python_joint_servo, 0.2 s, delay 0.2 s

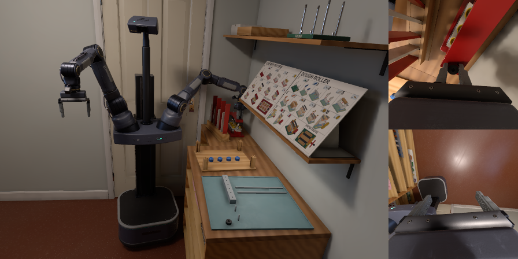R joints -11 1 -29 93 -19 80 -16, 362 -398 350, 0 0 -100, 0 -100 0, 110. L joints -48 -45 -108 66 -49 75 124, 3 739 169, 0 1 -100, -26 97 1, 25. Torso joints 576. Base. Camera 1650 -185 772, -88 29 -37, 29 95 7
right.servo_j([-0.189, 0.019, -0.502, 1.619, -0.328, 1.405, -0.274])
right.gripper.move(0.110)
left.servo_j([-0.841, -0.785, -1.887, 1.158, -0.855, 1.314, 2.173])
left.gripper.move(0.025)
torso.move(0.576)
base.move(0.000, 0.000, 0.000)

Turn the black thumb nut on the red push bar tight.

right.servo_j([-0.188, 0.019, -0.503, 1.619, -0.327, 1.404, -0.276])
left.servo_j([-0.818, -0.848, -1.767, 1.156, -0.962, 1.373, 1.365])
left.gripper.move(0.014)
